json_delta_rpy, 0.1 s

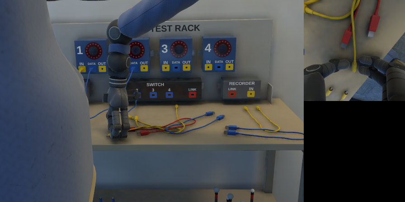R 665 -216 804, -7 10 -99, -95 -31 4, 23, tips 0 -24 159, 15 22 160, -15 22 160. Camera -501 -284 1294, 95 -5 -30, -6 -100 -3

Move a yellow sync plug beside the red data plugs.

{"arm": {"position": {"x": -0.6, "y": 0.0, "z": 0.4}, "grip": 0.14, "thumb": {"thumb_x": 0.0, "thumb_y": 2.4, "thumb_z": 0.4}, "index": {"index_x": 0.0, "index_y": -2.0, "index_z": 0.7}, "middle": {"middle_x": 0.0, "middle_y": -2.2, "middle_z": 0.2}}}
